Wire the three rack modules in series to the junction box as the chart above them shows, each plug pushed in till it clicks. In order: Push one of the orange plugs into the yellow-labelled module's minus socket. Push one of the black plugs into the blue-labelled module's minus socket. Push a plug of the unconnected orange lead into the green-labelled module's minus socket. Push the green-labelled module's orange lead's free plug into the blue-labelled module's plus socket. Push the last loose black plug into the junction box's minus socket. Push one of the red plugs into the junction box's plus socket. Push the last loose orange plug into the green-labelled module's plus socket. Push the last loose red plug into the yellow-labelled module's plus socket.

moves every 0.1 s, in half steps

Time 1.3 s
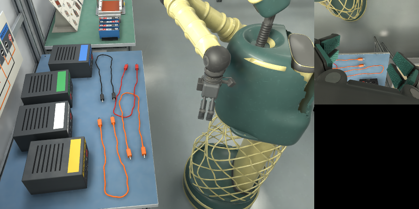C546 R548688429500600500477500403112e516628544

hold
B500500505
B500500517
B500500532
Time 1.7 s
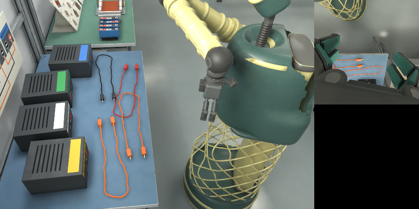C546 R550688426500600500480500402112e516628542

R501500496 B500500547
B500500558
B500500565
B500500568
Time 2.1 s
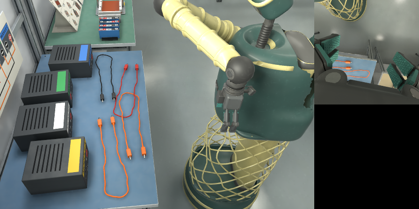C546 R563688415500600500496500400112e511628522

B500500566
B500500560
R501500501 B500500550
B500500537
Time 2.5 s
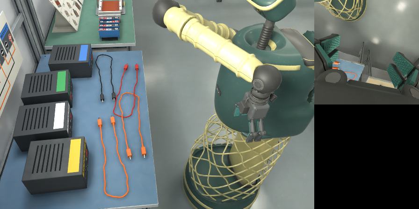C546 R582688404500600500515500401112e510628500

B500500521
R499500501
R497500503
hold
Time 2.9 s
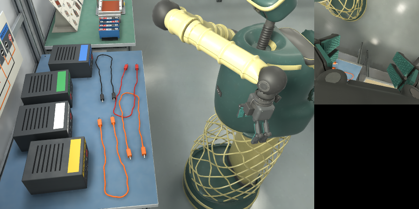C546 R584688403500600500518500402112e510628496

hold
hold
hold
R500502497
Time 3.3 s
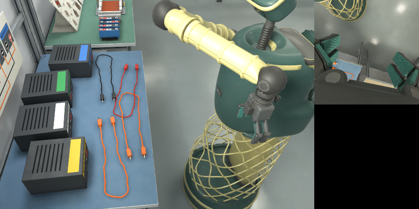C546 R584688403500600500518500402112e509628496

R497504492496500502500
R493508483493502502500
R490510478490502502500
R487512472486502501500e499498504
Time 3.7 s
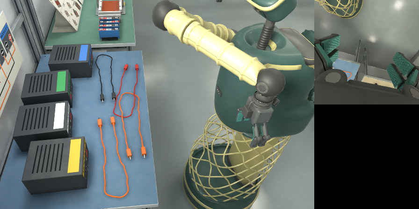C546 R582690399499600494517495402112e509628496

R487514467482502502500e500494506
R484514461480502504500e500496506
R479516454478502504500e499498504
R476516449475502504500e498498506
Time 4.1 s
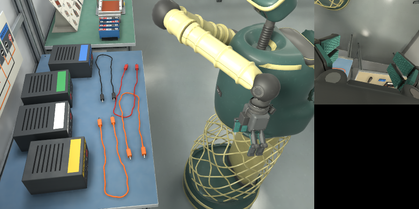C546 R579693391496598482515482403112e509627497

R473516446472500504500e496498507
R473514444469500505500e498498509
R472510441468498506500e498498509
R471508439465494506500e496498510
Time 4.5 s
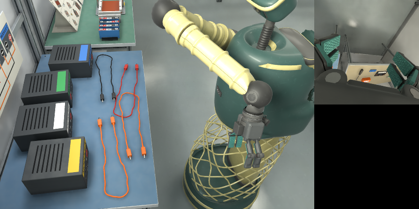C546 R572697377493591458518460410112e509627498

R471506439463490505500e495496512
R474504442465488506500e495496512
R478502446464484508500e496496510
R486500450464480508500e497496513
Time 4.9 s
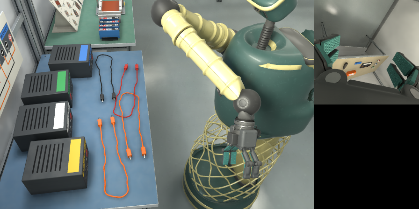C546 R568698365494578438527442423112e508627500

R489498455465478506500e497496513
R492498464466474508500e495496514
R494498471468470509500e494496516
R495498479471466509500e493496517
